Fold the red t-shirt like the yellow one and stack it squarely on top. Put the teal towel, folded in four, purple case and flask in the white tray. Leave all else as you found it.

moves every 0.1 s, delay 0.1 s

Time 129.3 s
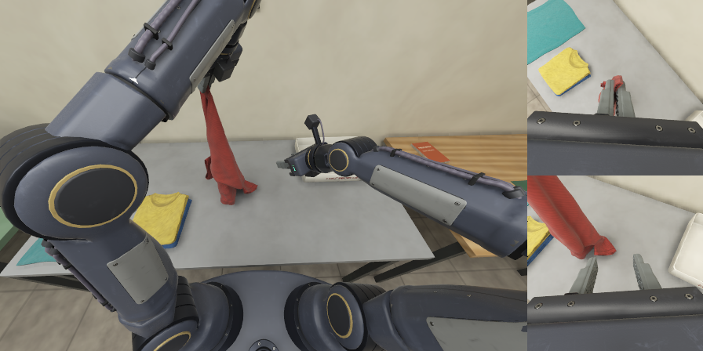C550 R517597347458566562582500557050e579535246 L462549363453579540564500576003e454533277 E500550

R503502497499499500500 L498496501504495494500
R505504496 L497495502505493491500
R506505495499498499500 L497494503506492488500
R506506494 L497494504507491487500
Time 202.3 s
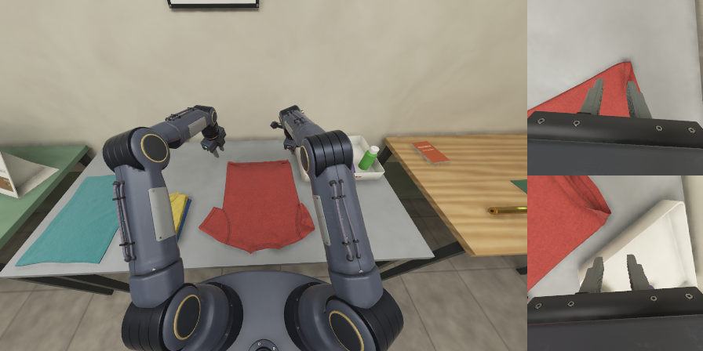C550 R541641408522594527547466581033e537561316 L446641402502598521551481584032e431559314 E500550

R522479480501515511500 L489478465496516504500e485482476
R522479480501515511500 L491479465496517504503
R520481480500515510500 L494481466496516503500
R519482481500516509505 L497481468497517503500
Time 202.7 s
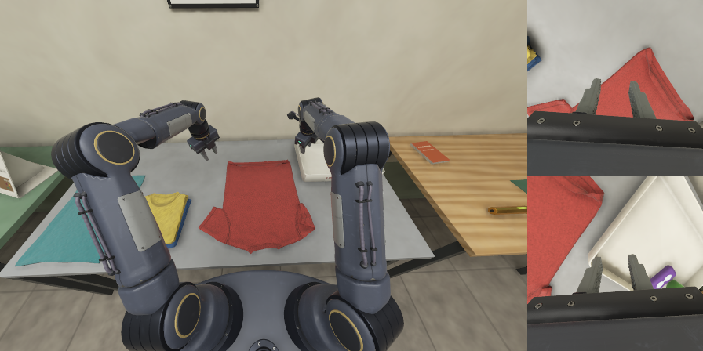C550 R550632400512596524569475568037e545552309 L441632388500599516570488570039e426550303 E500550

R519483481499517508500 L499482468497517502500
R519483482497517506500e505492491 L500483469496518502504
R519484482497518505500 L500484469496518502500
R517485482497518505504 L500485469496518501500
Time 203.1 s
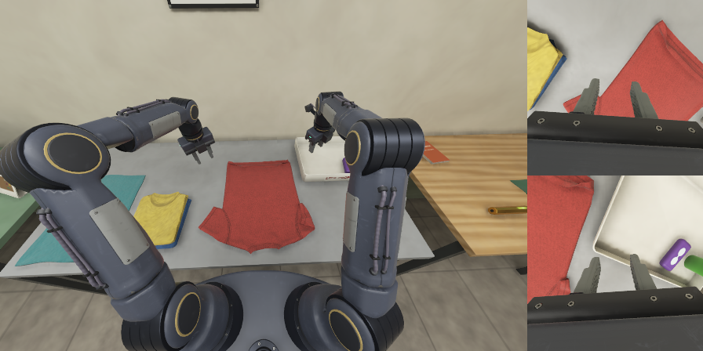C550 R558625392507598519586484549042e549548304 L441625375500599512587494550043e423545293 E500550

R518485481497517505500 L500485468496517501500
R518486481497517505500 L501485467496518501504
R519486480497518505500 L500486466496518502500
R518487480497518505503 L500487467496518502500
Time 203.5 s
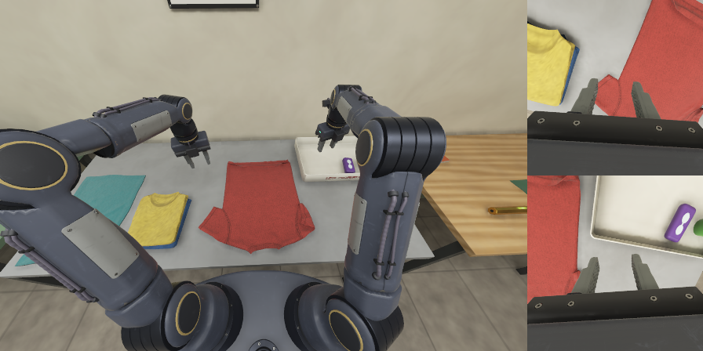C550 R566619385504599514597493525046e553544300 L441619361501600506597497525047e421541282 E500550

R517489482497516504500 L500489470496516501500
R514491485497514503500 L500491473497514501500
R510494489498510502500 L500494481498510500500
R507496493499506502500 L500496488498506500503
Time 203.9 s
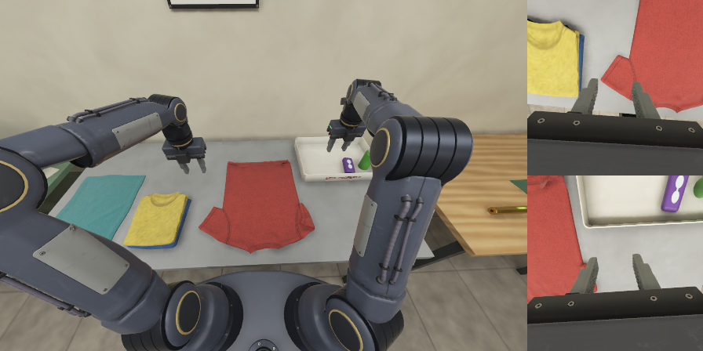C550 R572615378501600509600499503049e555543297 L441615350500600502600500504047e420538274 E500550

R503498496 L500498494
R501499498
R500499498500500500500
R500499499
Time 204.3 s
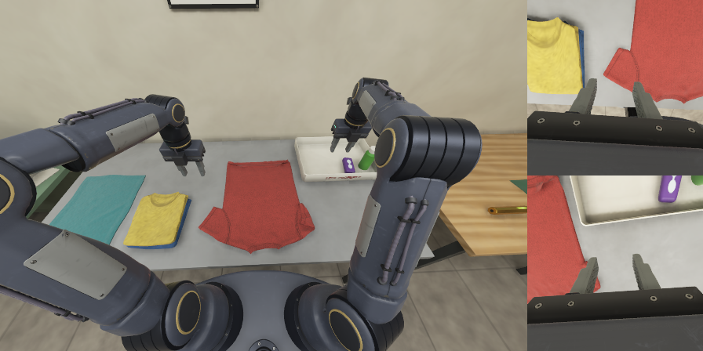C550 R573614377500600509600500500049e556542296 L441614348500600500600500500050e420538274 E500550

hold
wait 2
B500498504
B499491517
B498482535
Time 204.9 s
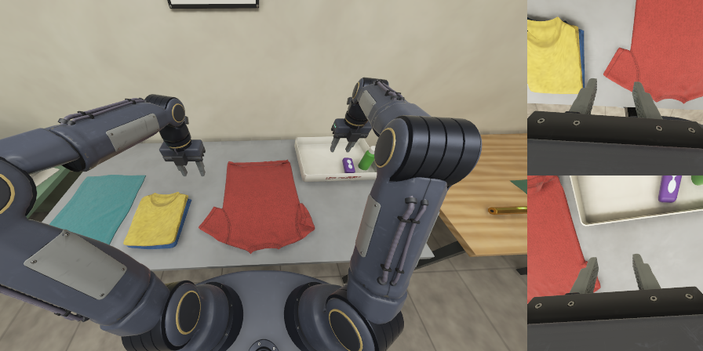C550 R573614377500600509600500500049e556542297 L441614348500600500600500500050e420538273 E500550

B498474551
B498469561
B498467564
B498467565
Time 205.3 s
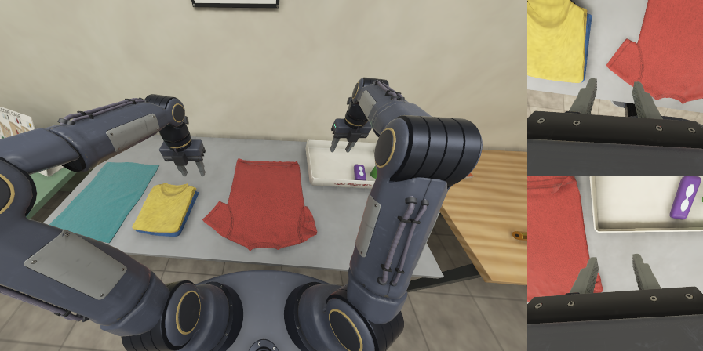C550 R573614377500600509600500500049e556542298 L441614348500600500600500500050e421538272 E500550

B498471557
B499479542
B499487526
R499499499
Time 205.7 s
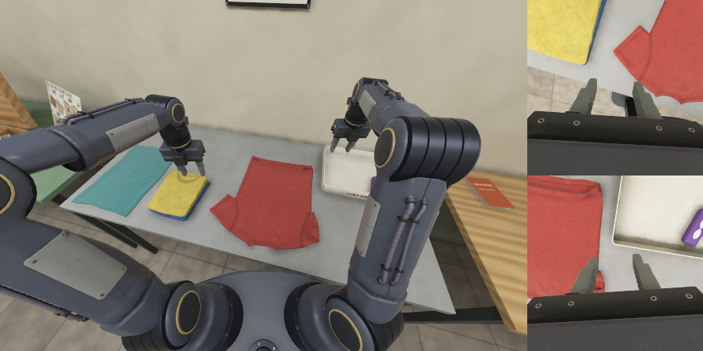C550 R573614377500600509600500500049e555542297 L441614348500600500600500500050e419538274 E500550

hold
hold
hold
hold
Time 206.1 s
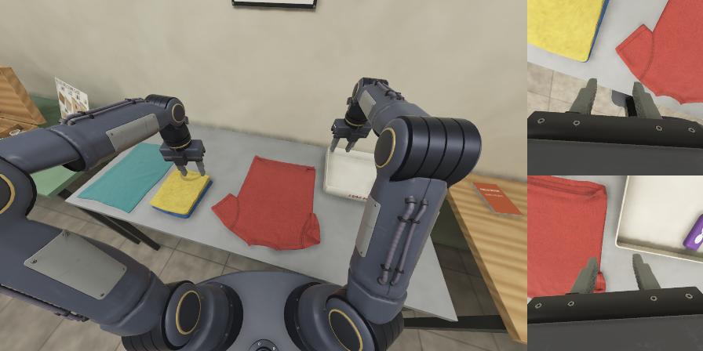C550 R573614377500600509600500500049e556542297 L441614348500600500600500500050e420538274 E500550

R500500500 L505501497
R499500501501501500500 L510504496500501500500
R498501503501502500500 L519507493500502500500
R497502505502502500497 L527511491500502500497
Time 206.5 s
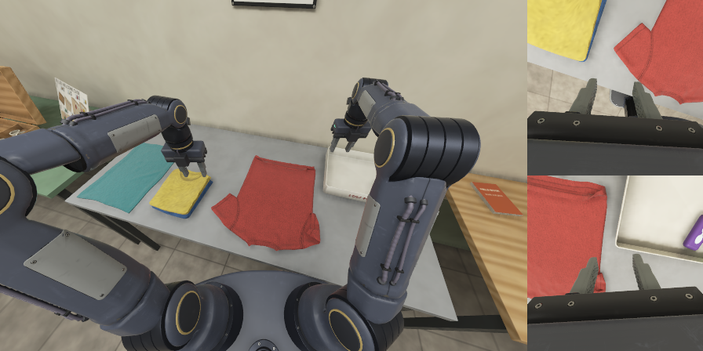C550 R573614378500600509600500499049e555543297 L444616347500600500600500499050e420538274 E500550

R496504507503503500500 L535514489500503500500
R495506509503503499500 L541516487500504500496
R496508509503503499500 L542517486500504500500
R496509509503503500500 L542517487500503499500
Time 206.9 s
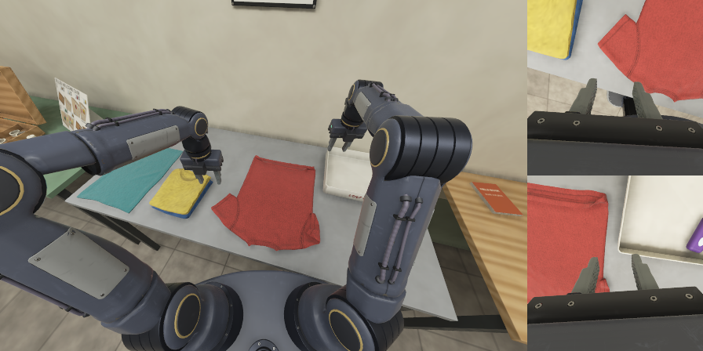C550 R571617381501599513600499495046e554544299 L459622342499600500600501495046e423538278 E500550

R496510508503504500500 L542518487500503499500
R497512508503504500497 L542518486500503500500
R497514508503503499500 L542518486500504500500
R497515508503503499500 L542518487501504500497
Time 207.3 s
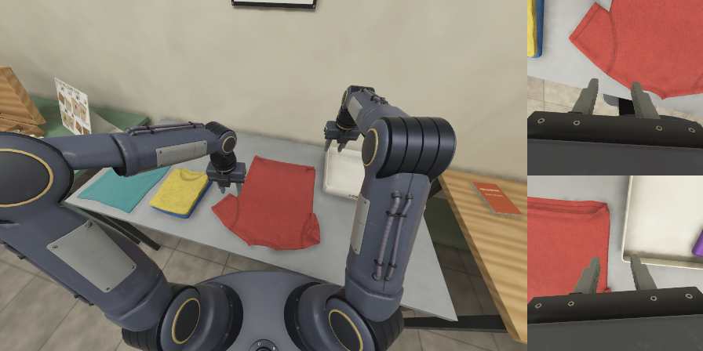C550 R570622385502599517599500489043e552545301 L476630337499600500600501490046e429539285 E500550

R496515509503503500500 L541518488501504499500
R497516509503504500497 L541518487500503499500
R498518508503503500500 L541518487500503500500
R498518508503503499500 L541518488500503500500
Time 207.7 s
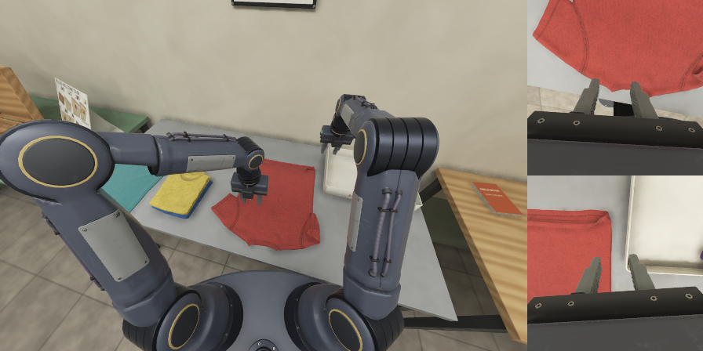C550 R568629389504598520599500484040e550548305 L494638332500600500599500485043e439541294 E500550

R497519508503503499500 L541518487500504499500
R497519509504504500497 L541519487500504499497
R498519508504504500500 L540518488500504500500e532513519
R498520508503503500500 L541519488500503500500e534515518
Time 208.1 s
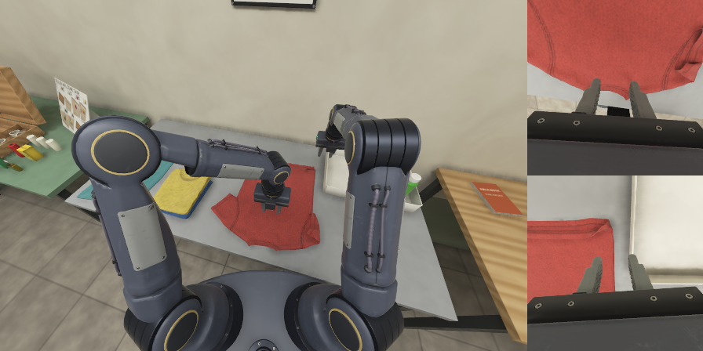C550 R568637393505597525598500479037e549551308 L511646327500600500598500480040e453546302 E500550

R498521508503503499500 L541519488500503499500
R499520508503503499500 L540518488500503499500
R498522508 L541519488
R498524508501501500496 L540519488501501500497
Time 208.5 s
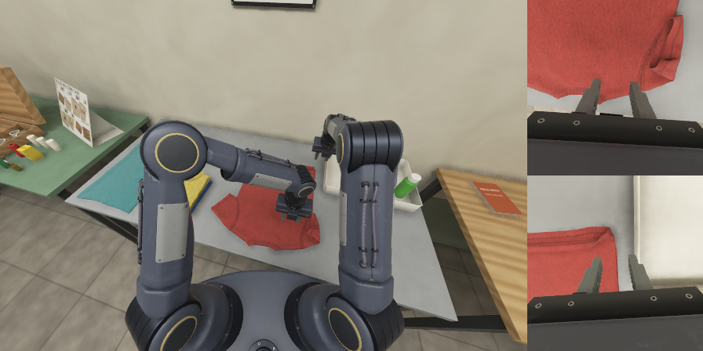C550 R567646397507596528597500475037e547556313 L529654322500600500597500476040e468552307 E500550

R498529508 L540520488
R499531507500500500495 L539519489
R499530507 L537518490
R499526506 L531515491500500499500
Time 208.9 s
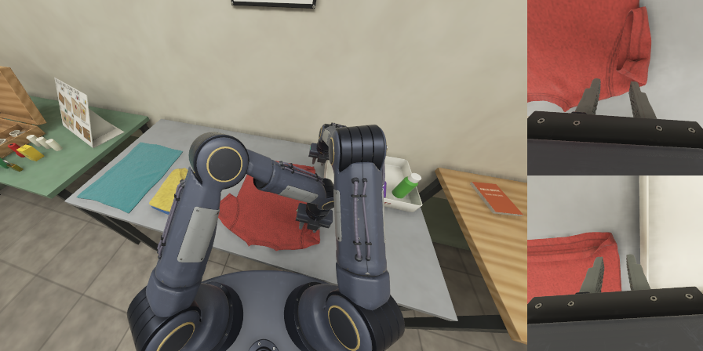C550 R567659401507596528597500475032e547563320 L546662317499600500597501475037e484560307 E500550

R498518504501500500500 L521510493e516516504
R499510502 L512506496e507512506
R499504500 L505502498e502507505
hold
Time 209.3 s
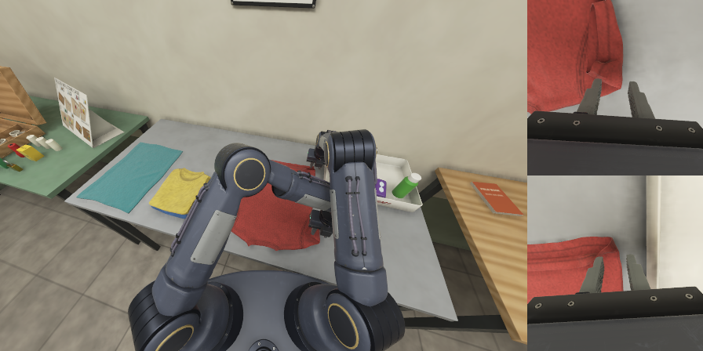C550 R566666403507596528597500475032e547567322 L554667315500600500597500475037e489565308 E500550

hold
hold
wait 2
R498498500 L498499500
R497498500
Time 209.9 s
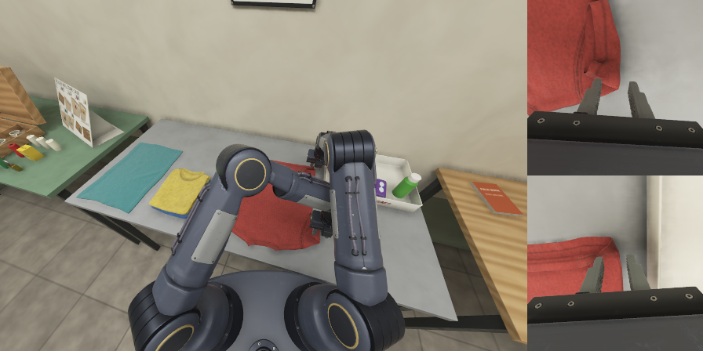C550 R566667403507596529597500475032e547567322 L554667315500600500597500475037e489565308 E500550

L498499500
hold
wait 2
R499500498 L499501499
R499502498 L499503500
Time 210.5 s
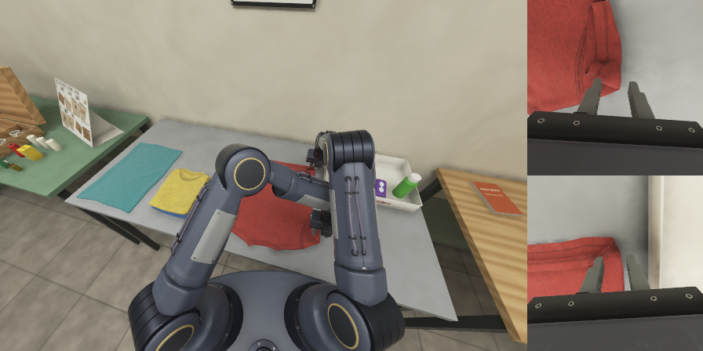C550 R566667403507596528597500475032e546567322 L554667316500600500597500475037e489565308 E500550

R499504498 L499505501
R499507498 L499507501
R499508497 L498510501
R498509497 L498511502
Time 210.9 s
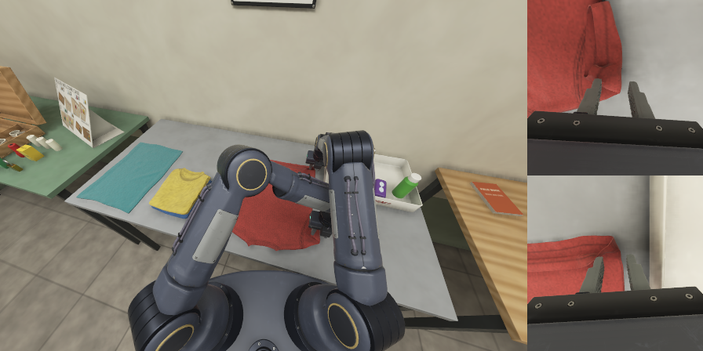C550 R566670402507596529597500475032e546568323 L554670316500600500597500475037e490566309 E500550

R498509497 L499510502
R499509497 L499509502
R499506498 L499507501
R499503498 L499503500
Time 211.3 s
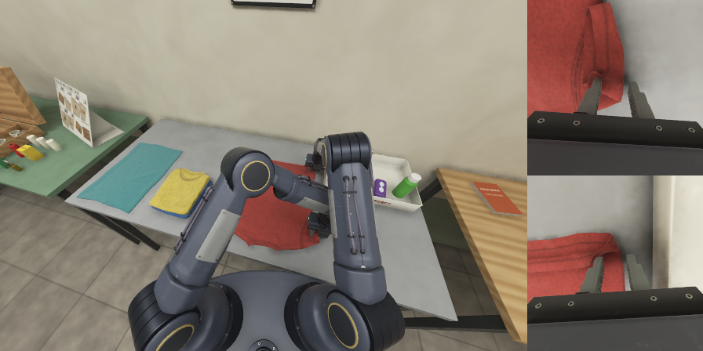C550 R565673401507596528597500475032e546569324 L553674317500600500597500475037e491569310 E500550

L499501500
hold
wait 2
R499500500 L500500499
R499501500 L500502499
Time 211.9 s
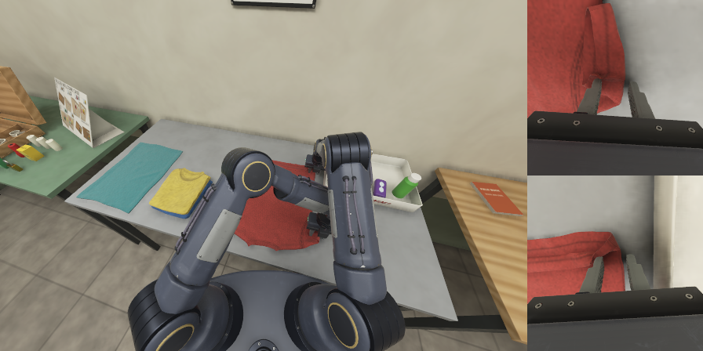C550 R565674401507596528597500475032e546570324 L553675318500600500597500475037e491569310 E500550

R499501499
hold
hold
hold
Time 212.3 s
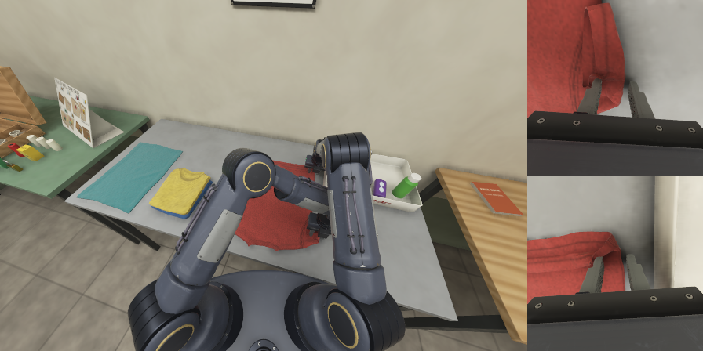C550 R565674401507596529597500475032e546570324 L554675317500600500597500475037e492569310 E500550

R500501499 L499501499
R500502499e497504503 L499502499
L499502499
hold
R499500499
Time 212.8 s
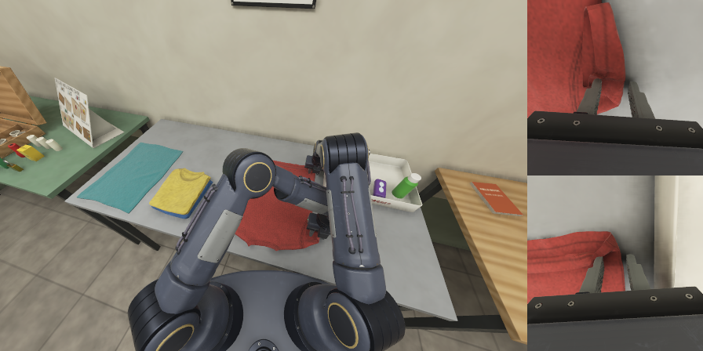C550 R566675401507596529597500475032e546571325 L554676318500600500597500475037e492569310 E500550

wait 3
R498500500500500500494 L498502499500500499493
R497500500500500500489 L496502500500500499487
R496500500 L495502500
R496500500500500500484 L495502500500500500481
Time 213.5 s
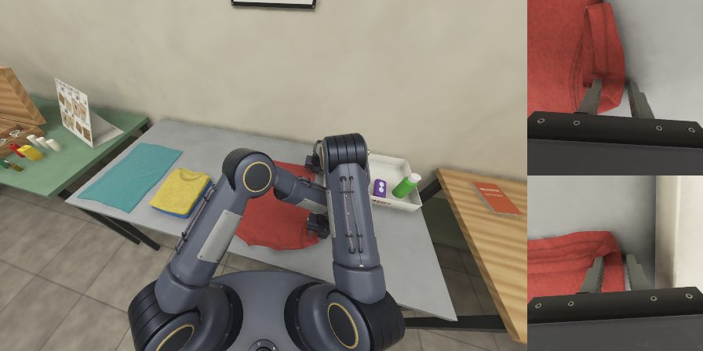C550 R565675402507596529597500475031e545571325 L553676318500600500597500475037e491569311 E500550

L495502500
R498500499500500500495 L496501499499500500490
R497500499 L496502499499500500494
R497500500500500500497 L496502500500500500492
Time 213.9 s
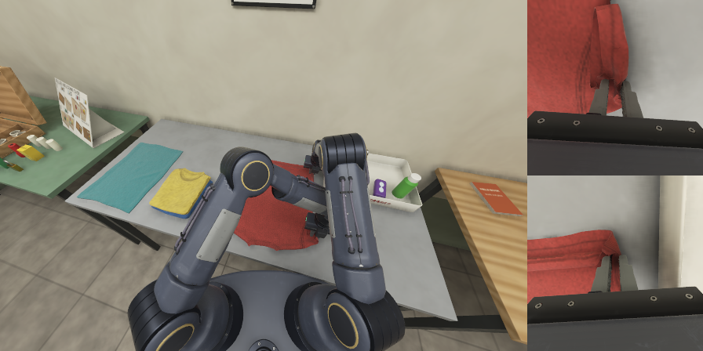C550 R564675402507596529597501475011e545571325 L552676318500600500597500475013e490569311 E500550

R497500500 L496502500
R497500500500500500495 L496502500500500500495
R497500500 L495502500500500500495
R497500500 L496502499
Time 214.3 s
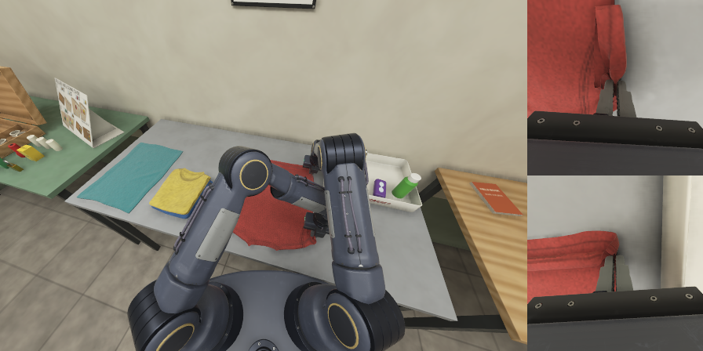C550 R563675402507596529597501475003e544571325 L551676319500600500597500475005e489568311 E500550

R497500499 L496502499
L497502499
L498502499500500500490
hold
